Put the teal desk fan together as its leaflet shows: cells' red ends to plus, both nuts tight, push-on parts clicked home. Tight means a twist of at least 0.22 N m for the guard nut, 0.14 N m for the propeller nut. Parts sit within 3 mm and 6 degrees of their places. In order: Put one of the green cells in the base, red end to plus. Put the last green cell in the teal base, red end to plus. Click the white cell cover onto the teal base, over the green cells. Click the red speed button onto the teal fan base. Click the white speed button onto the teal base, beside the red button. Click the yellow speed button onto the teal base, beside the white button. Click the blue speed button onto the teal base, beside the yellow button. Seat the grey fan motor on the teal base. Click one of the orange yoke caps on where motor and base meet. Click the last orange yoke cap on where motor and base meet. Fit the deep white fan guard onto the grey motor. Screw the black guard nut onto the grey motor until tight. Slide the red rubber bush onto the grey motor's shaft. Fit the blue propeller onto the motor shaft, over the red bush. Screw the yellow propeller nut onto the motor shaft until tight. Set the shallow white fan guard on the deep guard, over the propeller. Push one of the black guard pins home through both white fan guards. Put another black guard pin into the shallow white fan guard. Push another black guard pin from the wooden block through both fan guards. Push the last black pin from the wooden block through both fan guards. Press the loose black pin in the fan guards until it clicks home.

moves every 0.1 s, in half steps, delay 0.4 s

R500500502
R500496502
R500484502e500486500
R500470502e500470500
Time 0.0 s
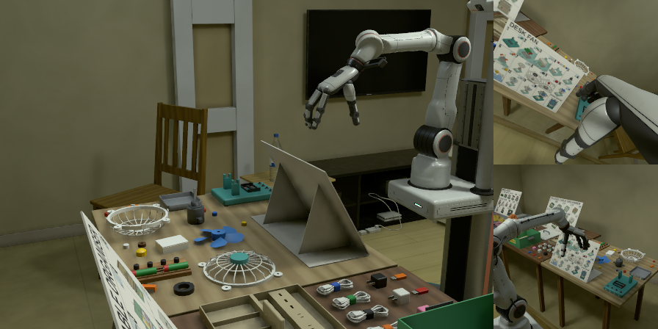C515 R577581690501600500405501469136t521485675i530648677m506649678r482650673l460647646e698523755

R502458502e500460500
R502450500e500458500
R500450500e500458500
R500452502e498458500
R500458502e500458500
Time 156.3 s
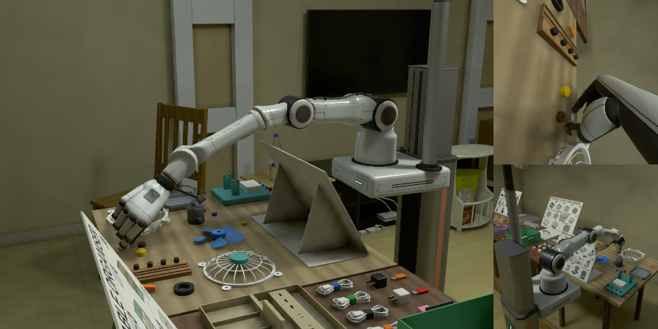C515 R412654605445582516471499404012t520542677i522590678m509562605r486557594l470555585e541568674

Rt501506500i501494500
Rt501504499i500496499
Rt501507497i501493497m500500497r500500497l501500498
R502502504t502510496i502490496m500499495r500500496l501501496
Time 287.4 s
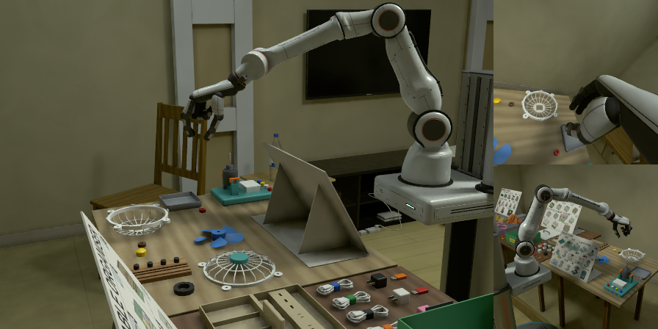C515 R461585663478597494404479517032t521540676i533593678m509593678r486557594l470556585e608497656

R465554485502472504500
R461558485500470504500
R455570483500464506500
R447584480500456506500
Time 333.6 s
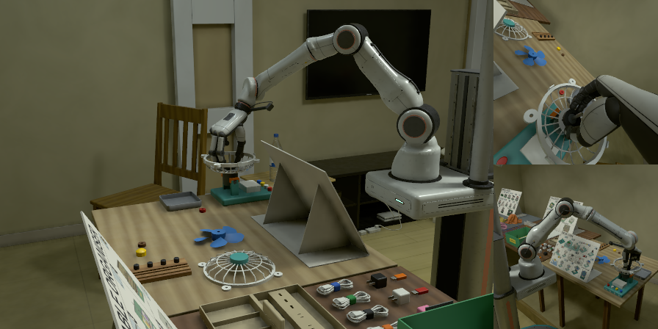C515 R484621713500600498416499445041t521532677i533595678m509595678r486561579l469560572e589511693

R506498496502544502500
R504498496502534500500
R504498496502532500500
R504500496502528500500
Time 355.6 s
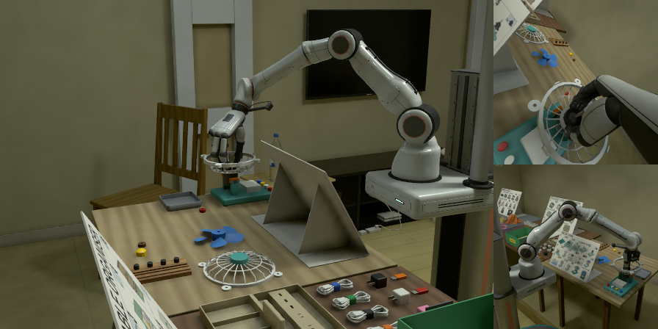C515 R485623713501600498428499431042t521534676i534596678m508598678r486558583l470558575e586514695

R504498498504552500500
R504498500504540500500
R504496500502534500500
R504496500502532500500
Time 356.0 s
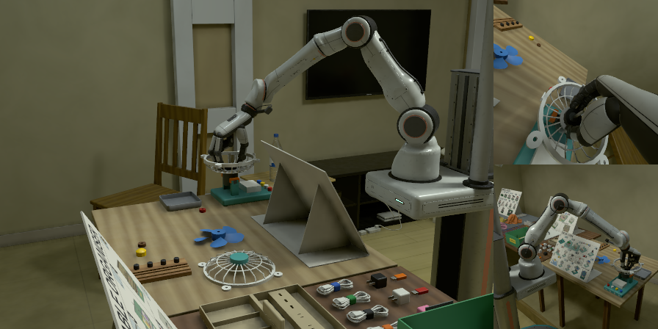C515 R485623713500600498403499477042t521534676i534596678m508598678r486559580l469559573e595504687

R504498500502528500500
R504498500502524500500
R504496498502522500500
R504496498502522500500
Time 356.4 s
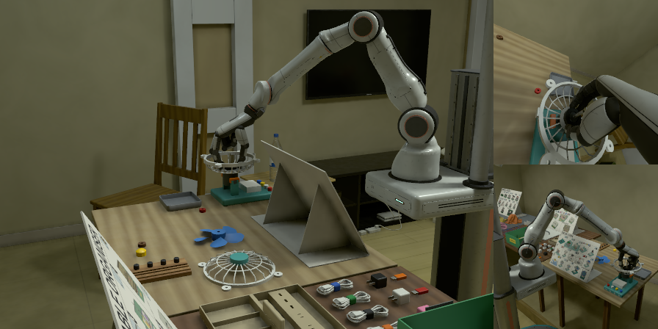C515 R485623713500600499401500512042t521534676i534597678m508598678r486560580l469559572e599501682

R504498500502522500500
R504496500502522500500
R504496500502526500500
R502496500502528500500
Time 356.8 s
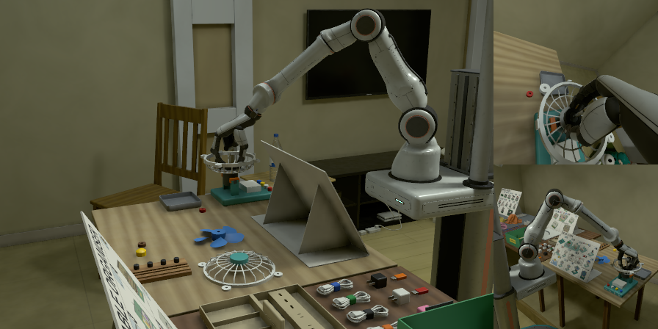C515 R485623713499600499405500531042t521535676i534597678m508598678r486560580l469559572e599500679

R502496500502530498500
R502496500502534498500
R502496500502546500500
R504496500502560500500
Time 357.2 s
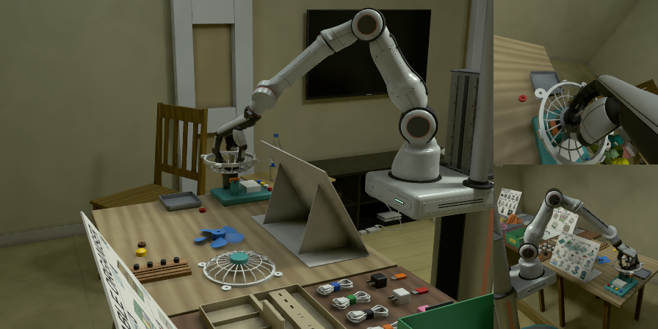C515 R485623713499600499412499547042t521535676i534597678m508598678r486560580l469559572e599500677

R502496500502568500500
R502496500502570500500
R502496500502570500500
R502496500500572498500
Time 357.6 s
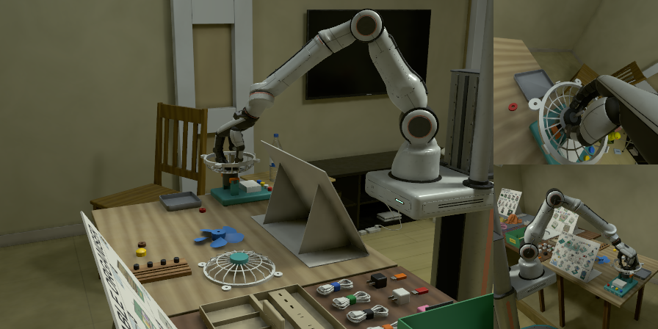C515 R485623713499600499428500569042t521535676i534597678m508598678r486560580l469559572e597500674

R502496500500572498500
R502496500500570498500
R502496500500570498500
R504496500500570498500
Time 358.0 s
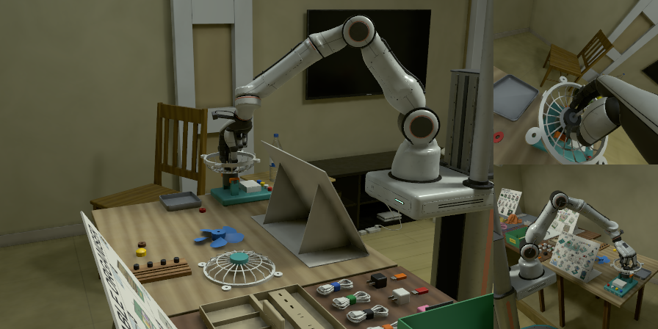C515 R484623713498600500473499596042t522534676i534597678m508598678r486560580l469559572e589505671

R504496500500570498500
R504496500500570498500
R504496500498570500500
R504496500498570500500
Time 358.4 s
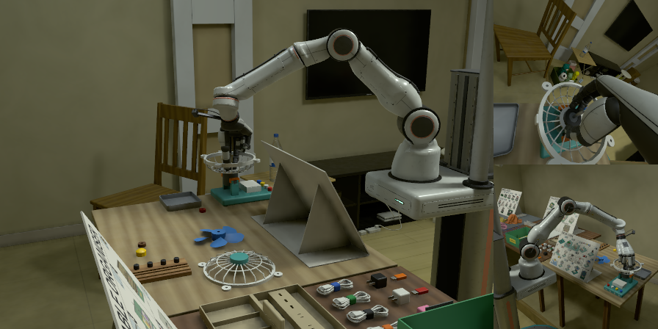C515 R484623713499600501527500596042t522534677i534597678m508598678r486560579l469559572e576516670

R504496500498560500500
R504498500498546500500
R504498498498528500500
hold
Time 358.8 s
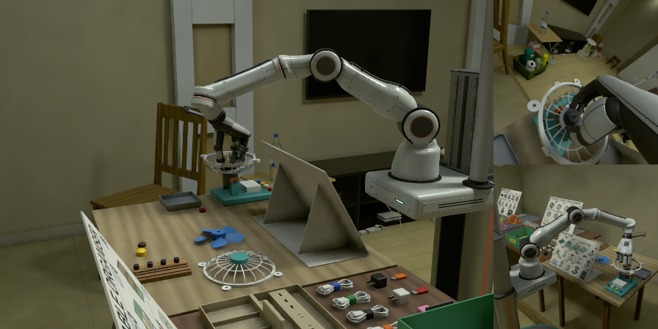C515 R484623713500600501572499569042t522534677i534596678m508598678r486560579l469559572e564532673

hold
Rt500514497m501492498r499501500
Rt500507499i499497499m500496499r500501500
Rt499500500i500501500m499500500r500499500
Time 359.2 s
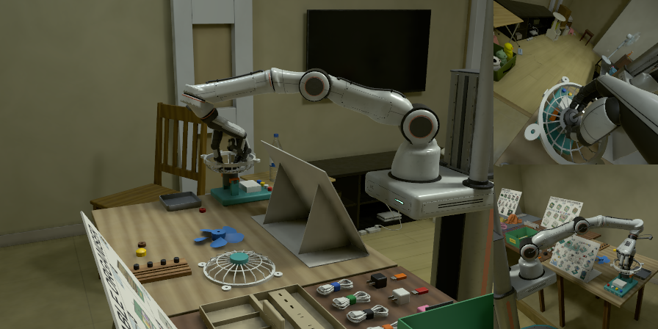C515 R484623714500600501592500538041t521534677i534596678m508598678r486560579l469559572e557548678

Rt500499500m499501500r500499500
Rt500499500i500502500m500502500
Rt500498500i500502500m500502500
Rt500497500i500503500m500503500
Rt500492500i500508500m500507500r500498503l500500503
Rt500495500i500507500r500498509l501497507
Rm501504500r500499507l501498505
Rr500499504l501498507
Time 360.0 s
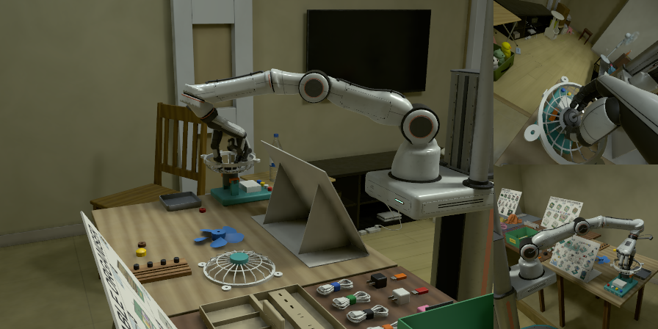C515 R484623713500600500592500539047t521531677i534599678m508600678r486559580l469559572e557548678

R502496500500488500500r500500503l501499506
R502496500500468500500l501498504
R502496496500448500500r500500503l500500502
R502496496502436500500r500500503l500500501
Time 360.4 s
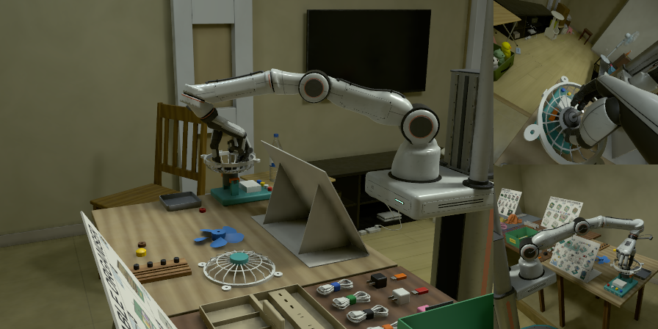C515 R484623713500600500592500539059t521526677i534606678m508607678r486557587l469557578e557548678

R502496496502430500500r500500503
R502494496502422500500
R504496496502416500500t499500500
R504496498502412502500r500500501
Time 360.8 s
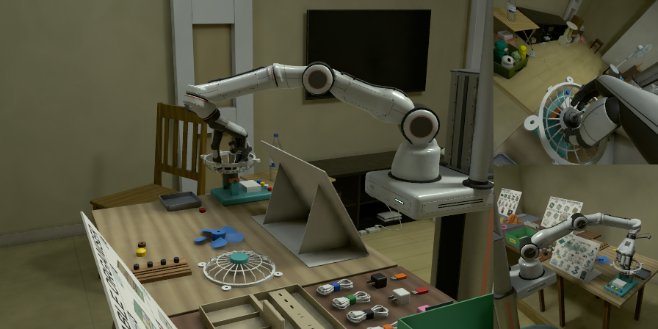C515 R484623713500600500581500558059t522526677i534607678m509607678r486557590l470555583e561539675

R504496498500408502500
R504496496500408500500
R506496496502408502500
R504496498502412502500
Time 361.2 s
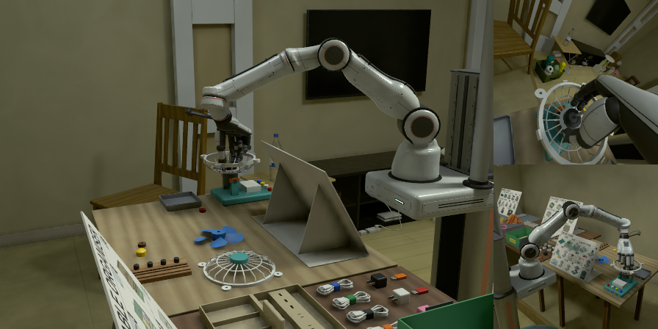C515 R484623713501600501528499596059t521526677i534607678m509607678r486557593l469556584e577515670

R506498498500420502500
R504498500498426502500
R504498500498438502500
R504498502500452502500
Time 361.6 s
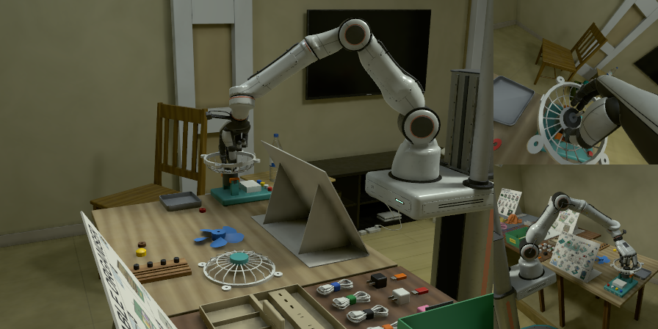C515 R484623713500600501460500592059t521526677i534607678m509607678r486557594l469556584e592503672

R504498502500462502500
R504496502498470504500
R504498502498476502500
R502498502500478502500
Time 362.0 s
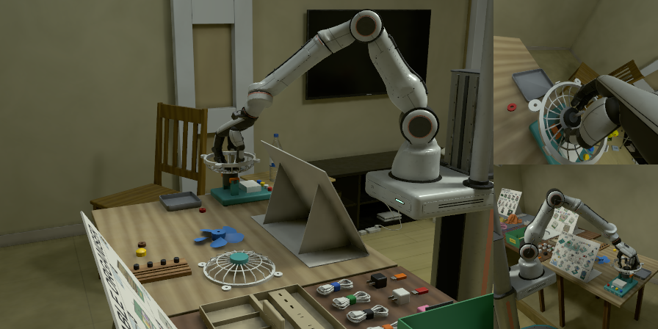C515 R485623713501600500423500563059t521526677i534606678m509607678r486557594l469556584e597500675

R502498500500478502500
R504500500498478500500t501500500
R502500502498478500500
R500498500500478502500t501500500
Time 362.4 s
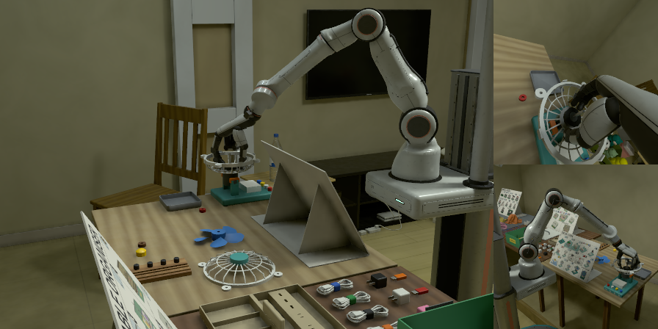C515 R485622713500600500410500543059t521526677i534606678m509607678r486557594l469556584e599500677

R502498498500476502500t499500500
R504498500498472500500
R502498500498468500500
R500498500498464500500
